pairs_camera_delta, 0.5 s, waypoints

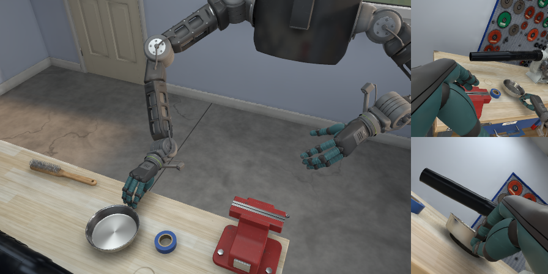R -219 205 972, -35 93 -13, -18 -21 -96, 0, tips 14 45 123, 21 52 126, 4 51 125, -13 51 122. L 280 21 841, -76 23 61, 42 -54 73, 96, tips 15 12 123, 21 -106 124, 4 -106 125, -13 -107 122. Camera 813, 0 -76 -65

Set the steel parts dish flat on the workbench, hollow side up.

R: position x=+4 y=-10 z=-15 rotation rx=+1.0 ry=+2.7 rz=-0.8 grip=+25 thumb thumb_x=+0 thumb_y=-23 thumb_z=+1 index index_x=+1 index_y=+20 index_z=+1 middle middle_x=-1 middle_y=+18 middle_z=+1 ring ring_x=+0 ring_y=+21 ring_z=+0 | L: position x=+0 y=+0 z=+0
